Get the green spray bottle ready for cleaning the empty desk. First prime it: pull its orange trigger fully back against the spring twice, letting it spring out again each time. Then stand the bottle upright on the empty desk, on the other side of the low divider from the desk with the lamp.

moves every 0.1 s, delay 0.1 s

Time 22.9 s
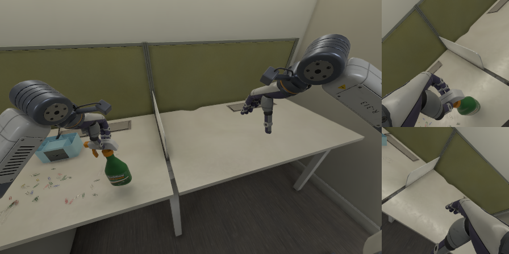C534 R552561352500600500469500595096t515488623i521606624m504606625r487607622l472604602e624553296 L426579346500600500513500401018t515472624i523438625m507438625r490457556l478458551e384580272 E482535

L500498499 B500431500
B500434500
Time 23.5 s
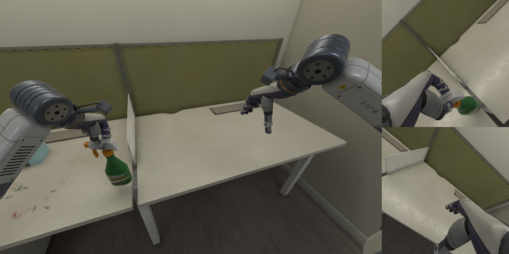C534 R552561352500600500469500595096t515488623i521606624m504606625r487607622l472604602e625553296 L426579346500600500513500401018t515472624i523438625m507438625r490457556l478458551e384580273 E482535

B500452500
B500456500
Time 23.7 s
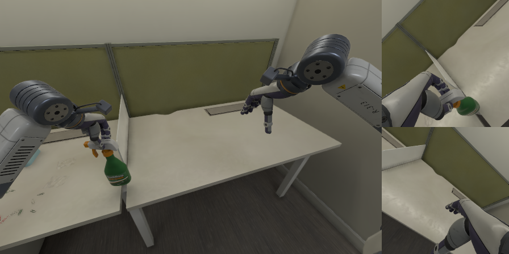C534 R552561352500600500469500595096t515488623i521606624m504606625r487607622l472604602e622553295 L426579346500600500513500401018t515472624i523438625m507438625r490457556l478458551e382580272 E482535

B500460500
B500465500
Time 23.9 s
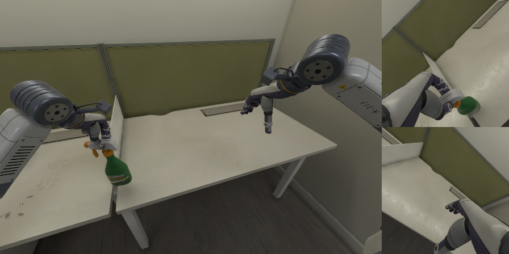C534 R552561352500600500469500595096t515488623i521606624m504606625r487607622l472604602e625553296 L426579346500600500513500401018t515472624i523438625m507438625r490457556l478458551e384580272 E482535

B500470500
B500476500
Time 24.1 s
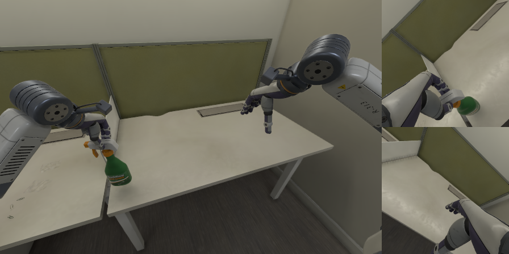C534 R552561352500600500469500595096t515488623i521606624m504606625r487607622l472604602e624553296 L426579346500600500513500401018t515472624i523438625m507438625r490457556l478458551e384580272 E482535

B500481500
B500486500
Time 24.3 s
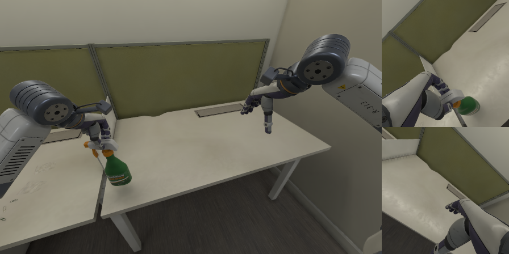C534 R552561352500600500469500595096t515488623i521606624m504606625r487607622l472604602e624553296 L426579346500600500513500401018t515472624i523438625m507438625r490457556l478458551e384580272 E482535

B500491500
hold
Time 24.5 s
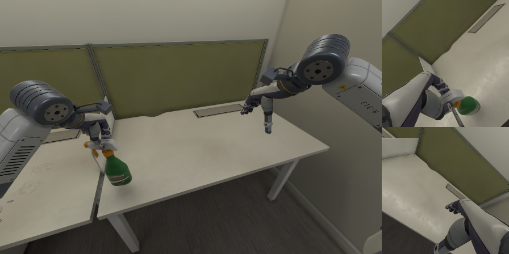C534 R552561352500600500469500595096t515488623i521606624m504606625r487607622l472604602e624553296 L426579346500600500513500401018t515472624i523438625m507438625r490457556l478458551e384580272 E482535

hold
hold
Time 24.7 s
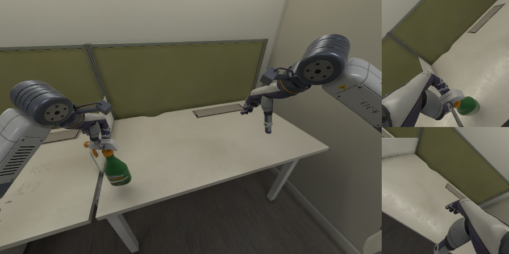C534 R552561352500600500469500595096t515488623i521606624m504606625r487607622l472604602e625553296 L426579346500600500513500401018t515472624i523438625m507438625r490457556l478458551e384580272 E482535

L503498502
L509499507
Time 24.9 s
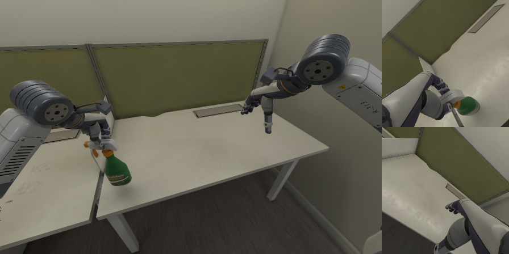C534 R552561352500600500469500595096t515488623i521606624m504606625r487607622l472604602e625553296 L427579346500600500513500401018t515472624i523438625m507438625r490457556l478458551e385580273 E482535

L517500514
L523501520
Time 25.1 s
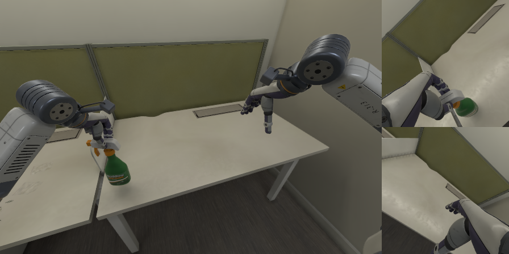C534 R552561352500600500469500595096t515488623i521606624m504606625r487607622l472604602e625553296 L428579348500600500513500401018t515472624i523438625m507438625r490457556l478458551e386580274 E482535

L528503525
L530506527
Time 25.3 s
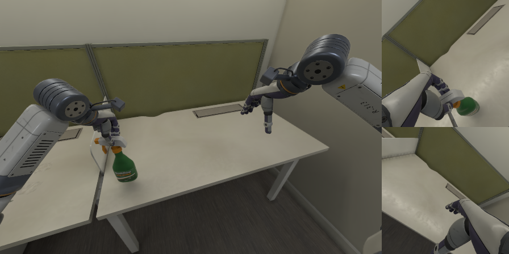C534 R552561352500600500469500595096t515488623i521606624m504606625r487607622l472604602e625553296 L435580354500600500513500401018t515472624i523438625m507438625r490457556l478458551e391580280 E482535

L530510527
L527513524
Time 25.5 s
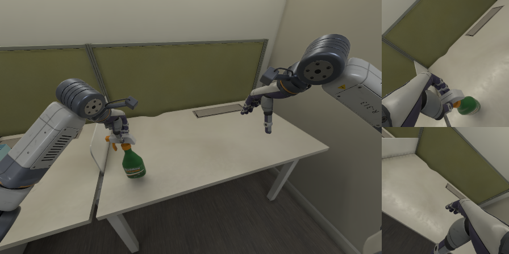C534 R552561352500600500469500595096t515488623i521606624m504606625r487607622l472604602e625553296 L441583359500600500513500401018t515472624i523438625m507438625r490457556l478458551e397580284 E482535

L519515516
L510513508
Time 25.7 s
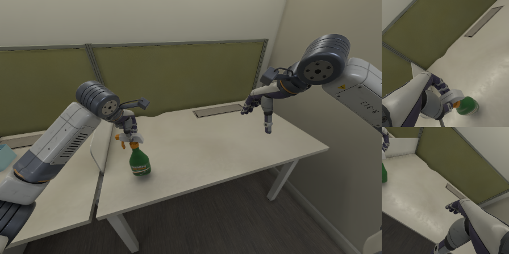C534 R552561352500600500469500595096t515488623i521606624m504606625r487607622l472604602e625553296 L446586363500600500513500401019t515472624i523438625m507438625r490457556l478458551e400580286 E482535

L503511502
L500509499
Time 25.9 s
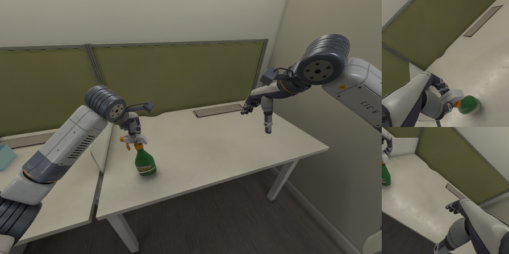C534 R552561352500600500469500595096t515488623i521606624m504606625r487607622l472604602e625553296 L446588364500600500513500401018t515472624i523438625m507438625r490457556l478458551e401581286 E482535

L500506499
L500503499
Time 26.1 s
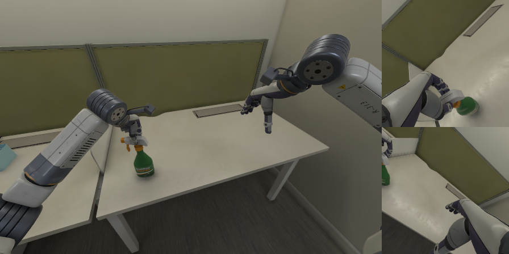C534 R552561352500600500469500595096t515488623i521606624m504606625r487607622l472604602e625553296 L446591364500600500513500401018t515472624i523438625m507438625r490457556l478458551e401583285 E482535

Lt503475491
hold
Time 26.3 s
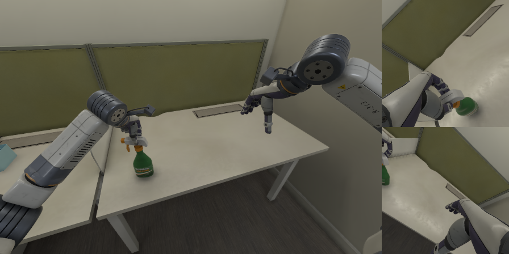C534 R552561352500600500469500595096t515488623i521606624m504606625r487607622l472604602e625553296 L446591364500600501513500401018t515472624i523438625m507438625r490457556l478458551e401583285 E482535

L500501500
Lt503474490i498514495m499512495
hold
L500503500t501486496i499507498m499506498
Lt500500501i500500501m501500500
Lt500502500i500498500m500498500
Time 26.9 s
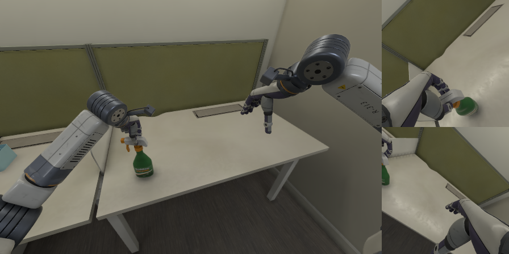C534 R552561352500600500469500595096t515488623i521606624m504606625r487607622l472604602e625553296 L446591364500600501513501401019t515472624i523438626m506438625r490457556l478458551e401583285 E482535

Lt500504500i500496500m500496500
Lt501509499i500488499m500489500r500501502l500501501
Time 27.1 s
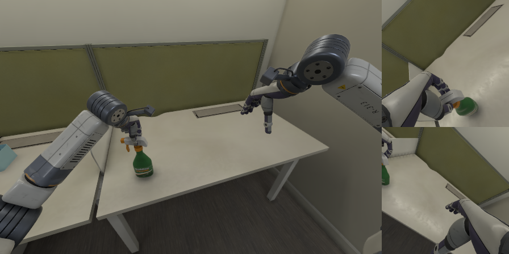C534 R552561352500600500469500595096t515488623i521606624m504606625r487607622l472604602e625553296 L446591364500600501513501401023t514474625i523437626m507436625r490457556l478458551e401584285 E482535

L500500500t501520499i500477499m500478500r500504504l501503503
L500496500t500517500i500481500m500481500r500501505l500501504
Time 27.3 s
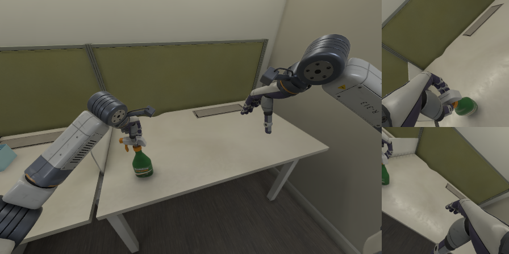C534 R552561352500600500469500595096t515488623i521606624m504606625r487607622l472604602e625553296 L446592364500600500513500401030t515477624i523432626m507432625r490457556l478458551e401584285 E482535

L500492500t500510500r500501503l500501503
L500486500r500499504l500499504
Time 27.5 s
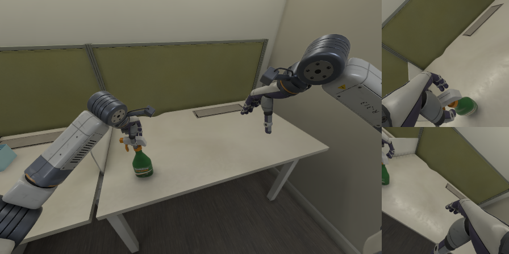C534 R552561352500600500469500595096t515488623i521606624m504606625r487607622l472604602e625553296 L446591364500600500513500401059t515491624i523416625m507417625r490459560l478460554e401583285 E482535

L500478500
L501467498r500500503
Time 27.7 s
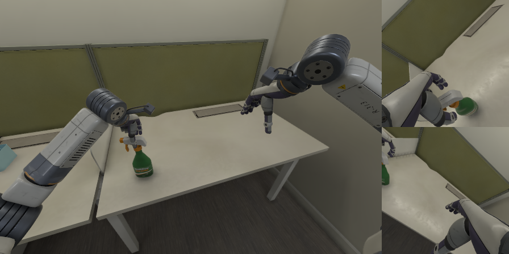C534 R552561352500600500469500595096t515488623i521606624m504606625r487607622l472604602e625553296 L446588364500600500513500401065t515493624i523413626m507413625r490459562l478460557e401581287 E482535

L501457495r500500502l500500501
L502453488e498470507
